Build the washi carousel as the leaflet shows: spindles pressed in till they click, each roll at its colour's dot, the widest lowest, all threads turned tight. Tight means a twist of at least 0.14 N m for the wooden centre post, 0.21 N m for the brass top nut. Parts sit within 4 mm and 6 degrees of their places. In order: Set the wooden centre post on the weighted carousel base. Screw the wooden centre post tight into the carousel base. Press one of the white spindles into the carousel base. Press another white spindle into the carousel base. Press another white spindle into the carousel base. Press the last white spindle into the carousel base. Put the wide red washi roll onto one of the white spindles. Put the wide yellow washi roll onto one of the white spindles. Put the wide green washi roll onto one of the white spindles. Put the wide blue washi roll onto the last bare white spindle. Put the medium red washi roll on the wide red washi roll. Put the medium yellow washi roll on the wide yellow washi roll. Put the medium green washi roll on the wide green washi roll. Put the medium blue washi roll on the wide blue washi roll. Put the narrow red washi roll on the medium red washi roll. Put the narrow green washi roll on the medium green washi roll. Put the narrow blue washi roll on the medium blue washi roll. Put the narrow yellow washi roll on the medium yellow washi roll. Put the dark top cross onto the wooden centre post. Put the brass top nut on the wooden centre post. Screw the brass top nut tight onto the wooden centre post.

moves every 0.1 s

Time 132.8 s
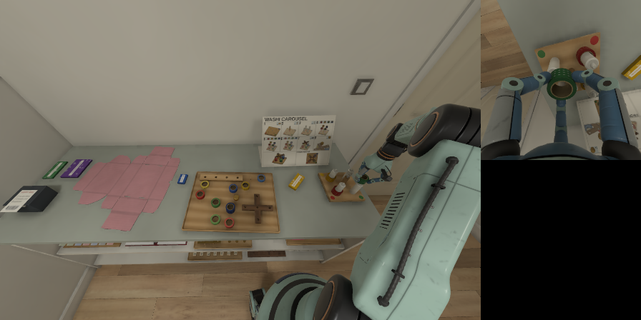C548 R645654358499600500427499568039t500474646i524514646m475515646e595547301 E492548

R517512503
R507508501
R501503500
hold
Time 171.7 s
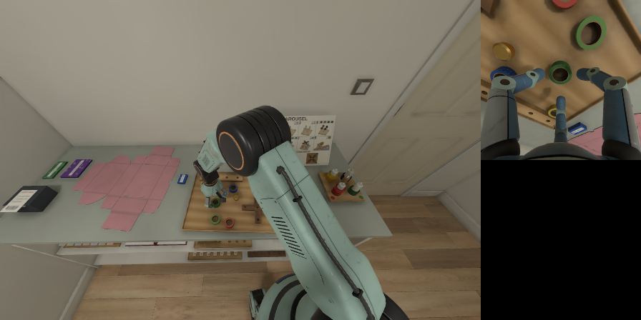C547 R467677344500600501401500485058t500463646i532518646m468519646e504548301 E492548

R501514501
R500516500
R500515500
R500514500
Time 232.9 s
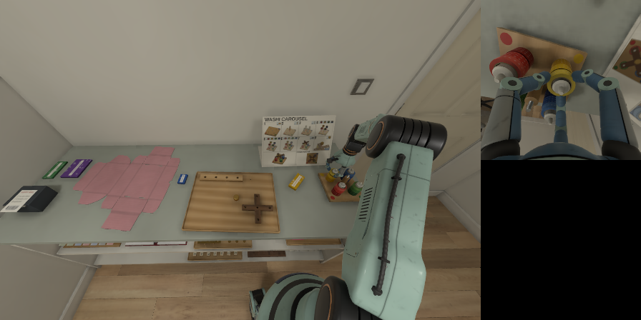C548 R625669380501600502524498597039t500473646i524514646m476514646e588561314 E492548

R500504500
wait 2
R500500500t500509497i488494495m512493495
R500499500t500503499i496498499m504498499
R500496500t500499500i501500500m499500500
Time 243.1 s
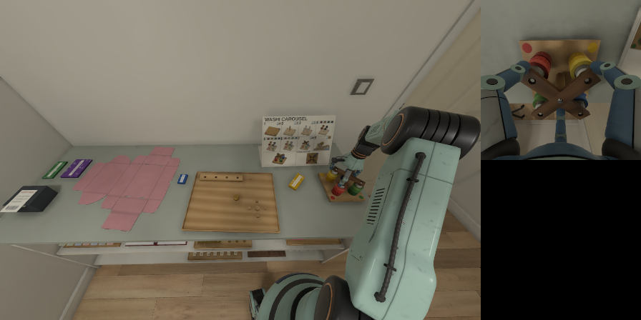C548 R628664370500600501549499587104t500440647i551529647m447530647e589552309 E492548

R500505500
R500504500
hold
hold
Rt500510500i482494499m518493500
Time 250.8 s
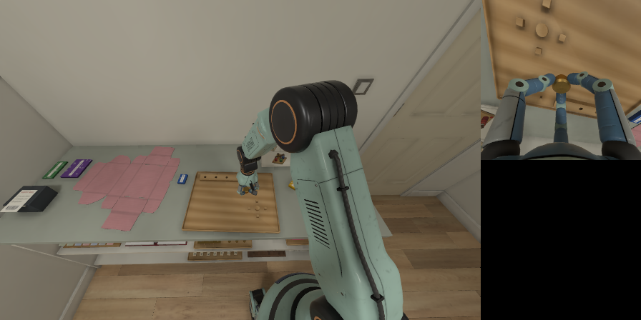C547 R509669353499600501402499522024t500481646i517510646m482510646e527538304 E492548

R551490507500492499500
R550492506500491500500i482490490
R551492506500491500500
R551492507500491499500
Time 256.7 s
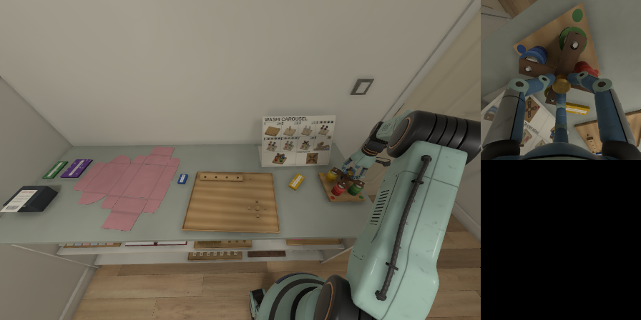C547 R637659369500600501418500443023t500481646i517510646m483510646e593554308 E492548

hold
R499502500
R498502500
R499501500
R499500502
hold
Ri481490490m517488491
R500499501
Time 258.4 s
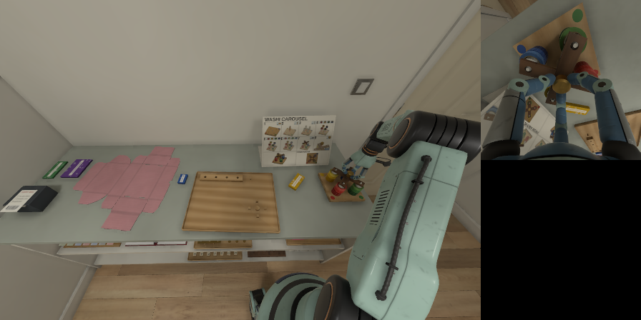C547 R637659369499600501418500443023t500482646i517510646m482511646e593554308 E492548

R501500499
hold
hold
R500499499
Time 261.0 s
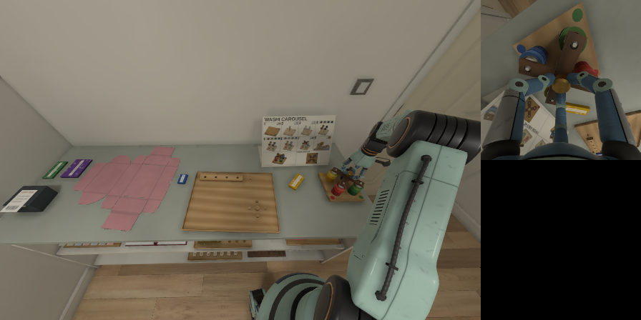C547 R637659369500600501418500443023t500481646i517510645m483510646e593554308 E492548

hold
R499503500
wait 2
R499502502
hold
R500502501
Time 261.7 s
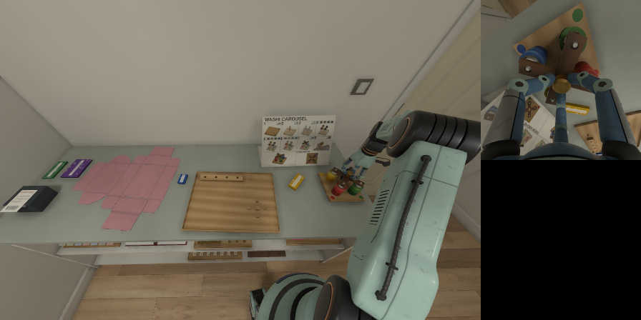C547 R637659370500600501418500443023t500481646i517510645m483510646e593554308 E492548

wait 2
R500503500
R500502501
R500501502
hold
R500502501
R500503500
hold
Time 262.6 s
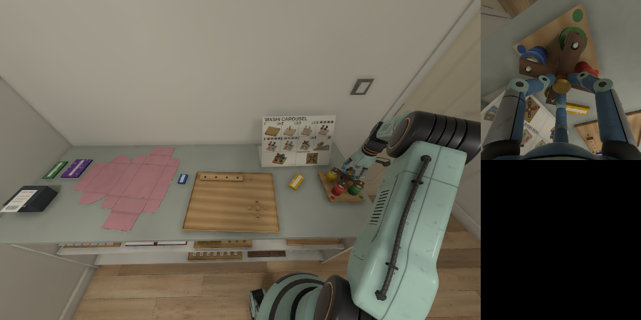C547 R637659370500600501418500443023t500482646i517510645m483511646e593554308 E492548

hold
R500502501
R501501502
R502501502
hold
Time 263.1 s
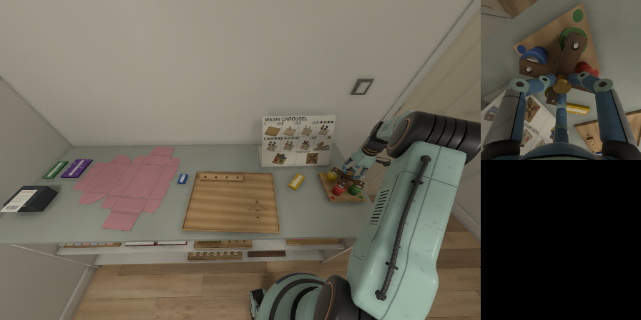C547 R637659370499600501418500443023t500483646i517511645m483511646e594555308 E492548

R501500500
R500501500
hold
R500502500
R500503500
R501503501
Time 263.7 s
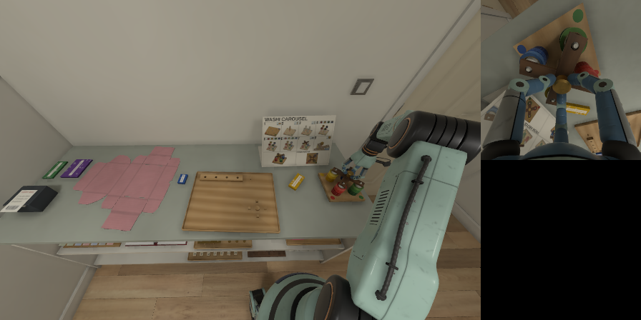C547 R637659370500600501418500443023t500482646i517511645m482511646e593554308 E492548

R502502500
R502501499
R500501500
R500502500
hold
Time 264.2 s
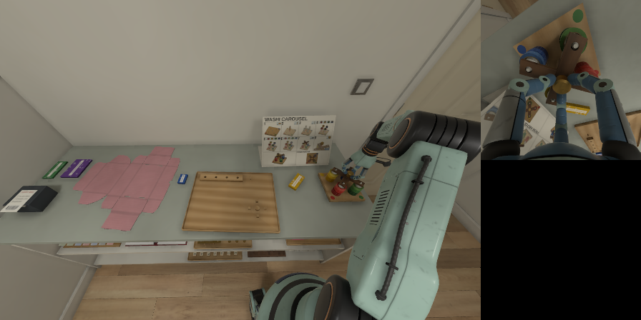C547 R637659370500600501418500443023t500482646i517511645m482511646e594554308 E492548

R500503500
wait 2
R501502498
hold
R501501498
R500500497
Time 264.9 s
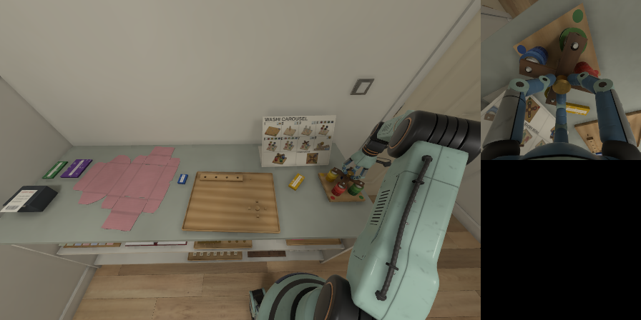C548 R637659369500600501418500443023t500482646i517511645m482511646e594554307 E492548

R500500498
R499501499t499514493i484489492m519489490
R499502499
R500503499
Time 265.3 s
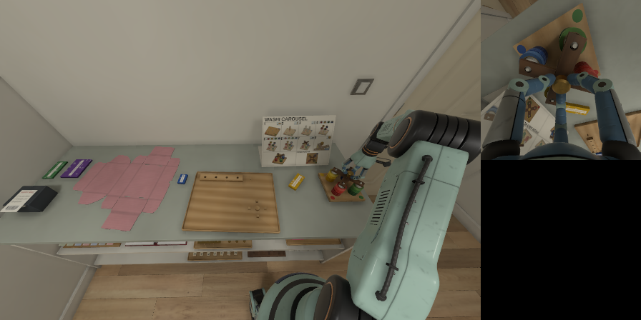C547 R637659369500600501418500443023t500482646i517510645m482510646e593554307 E492548

hold
hold
R498502497
R498501497
R499501497
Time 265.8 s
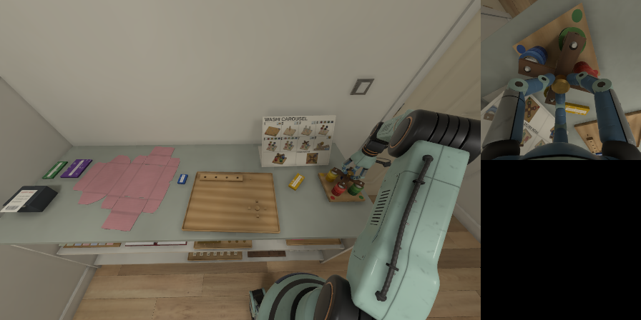C548 R637659369500600501418500443023t500481646i516509645m482509646e593553307 E492548

R498500498
R498500499
R498502500
hold
R499503499
hold
R498502500
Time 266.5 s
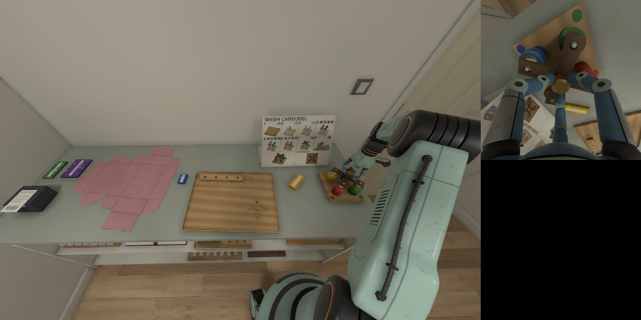C547 R637659369500600501418500443023t500481646i517509645m482509646e593554307 E492548

R496501500
R496502499
R497501500
R497500501
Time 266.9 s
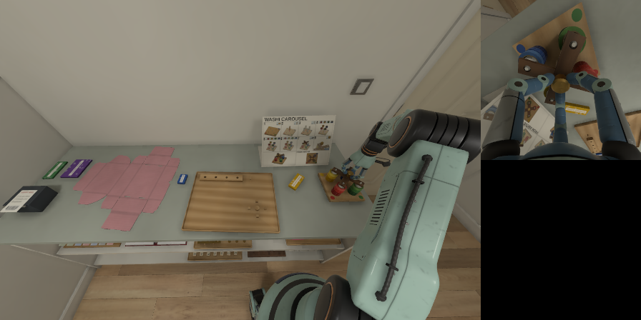C548 R636659369500600501418501443023t500480646i517509646m483509646e592553307 E492548

R498501501t499517493m518492491
R499502501
R499503500
hold
R498503501
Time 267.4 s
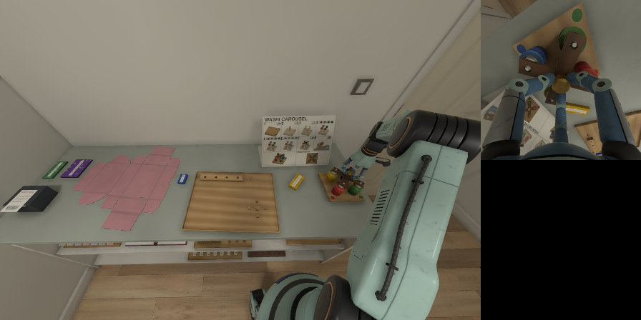C547 R637659369500600501418500443023t500481646i517509646m483510646e593554308 E492548

R497502502
R498502501
R499502500
hold
R499503500t499516492m518489490
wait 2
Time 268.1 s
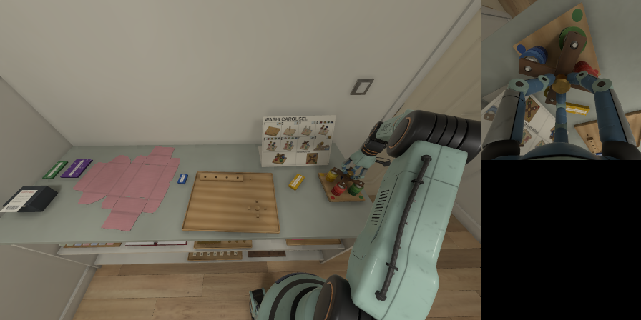C547 R637659369500600501418500443023t500481646i518509646m483510646e593554308 E492548

R498501502
R498501503
R498501503
R499500502
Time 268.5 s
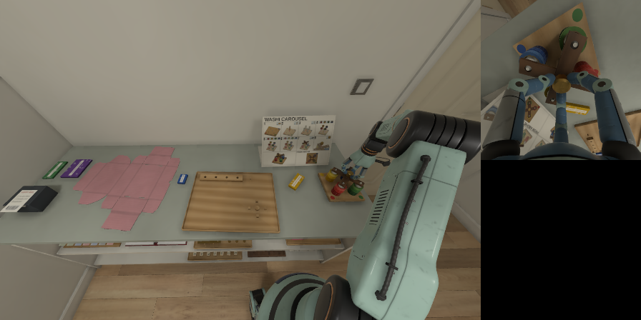C547 R637659370500600500418500443023t500481646i518510646m483510646e593554308 E492548

R499501501t499515492i482491490m517489490
hold
R500502501
hold
R499503501
R499502502
R500501503
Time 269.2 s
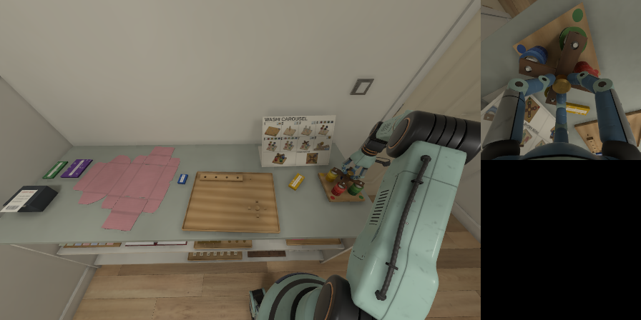C547 R637659370500600501418500443023t500482646i518510645m483511646e593554308 E492548

R500501502
R500501500
R500502500
R500503501
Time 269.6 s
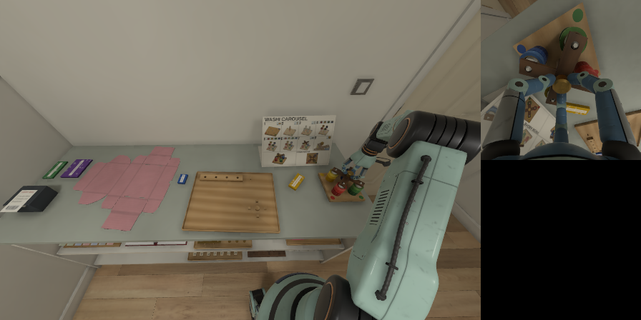C547 R637659370500600501418500443023t500482645i518510645m483511646e593554308 E492548

hold
R501502501t499514494i482490491m517487491
R501501502
R500502501
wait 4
R501502501
R502501501
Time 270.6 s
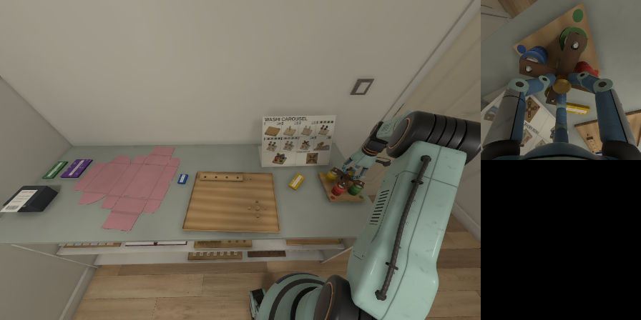C547 R637659370499600501418500443023t500482646i517511645m483511646e594555308 E492548

R502501502
R503500501
R501499500
R500501500t499513494m518486489
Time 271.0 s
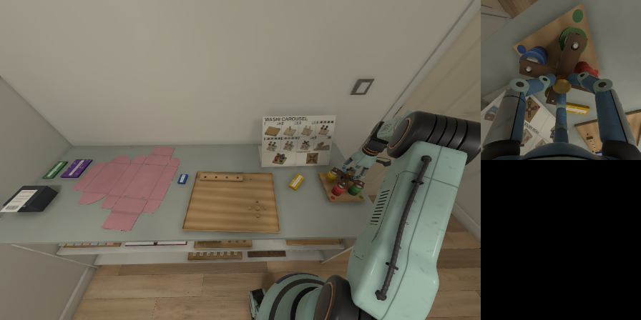C548 R637659369499600501418500443023t500482646i517511646m482511647e594555308 E492548

hold
R500502500
hold
R501503500
R502502500
R502501499
hold
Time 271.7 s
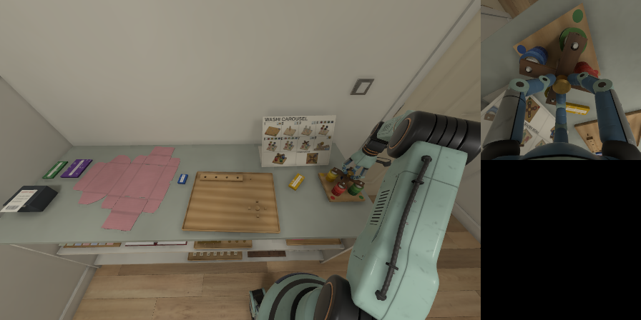C547 R638659369499600501418500443023t500482646i517511646m482511646e594554307 E492548

R501502500
R500502500
R500503500t499514493m519488489
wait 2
R500503500499505499500
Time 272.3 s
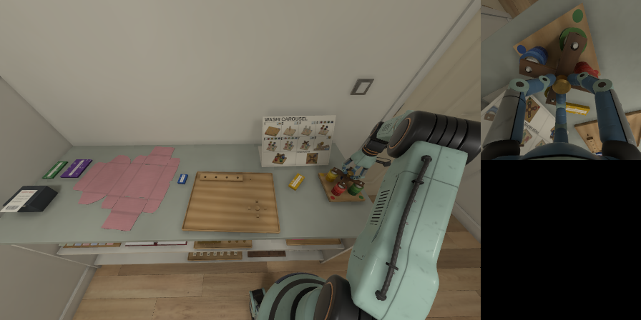C547 R637659369500600501418500443023t500482646i517511645m482511646e594554308 E492548

R499503500499513499500
R499503499500529500500
R500503499500544500500
R500503500500552500500
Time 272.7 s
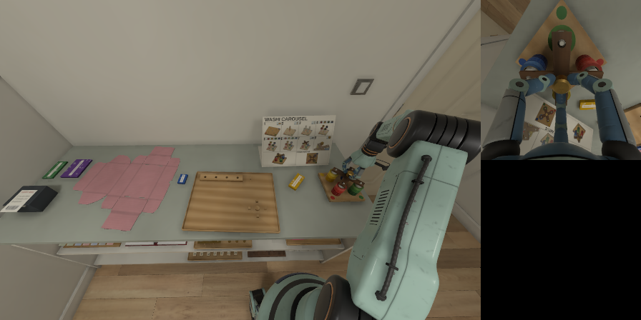C547 R637659369500600501402500481023t500482646i517510646m482510646e593554308 E492548

R500503500500553500500
R500503500500553501500
R500503500500553501500
R500503500499553500500
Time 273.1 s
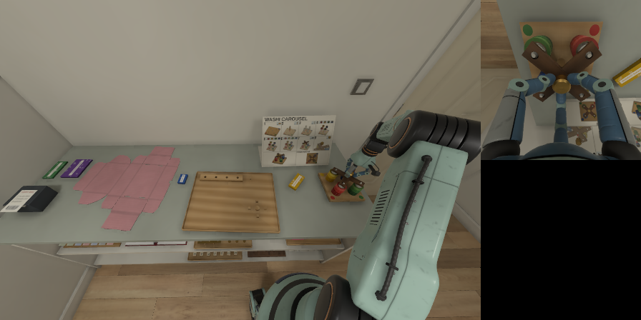C547 R637659369500600501413499549023t500482646i517510646m483511646e593554308 E492548

R500503500499554500500
R500503500500554500500
R500503499500554500500
R500503500500553500500
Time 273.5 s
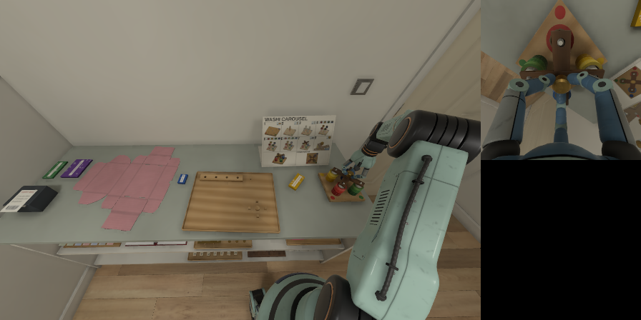C547 R637659369500600501475499597023t500482646i517510646m483511646e593554308 E492548

R500503500500554500500
R500503499500554500500
R501503499500553501500
R501503500500553501500
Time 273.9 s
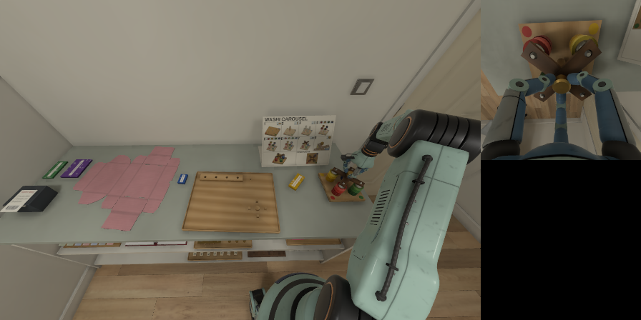C547 R637659369500600501560499580023t500482646i517510646m483511646e593554307 E492548

R500503499500554500500
R500503499500554500500
R500503499500553500500
R500503499500553500500
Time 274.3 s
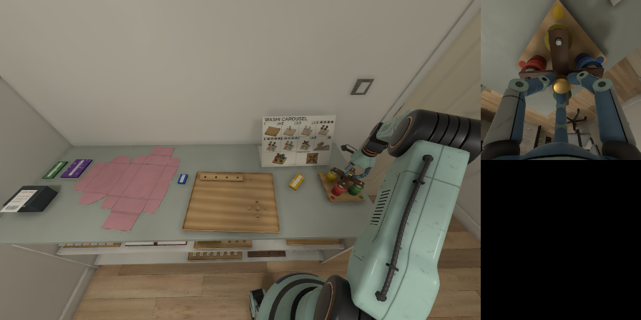C548 R637659369500600502599499513023t500481646i518510646m483510646e593553307 E492548

R500503499499554500500
R500503499499553500500
R500503499500553500500
R500503499500554500500
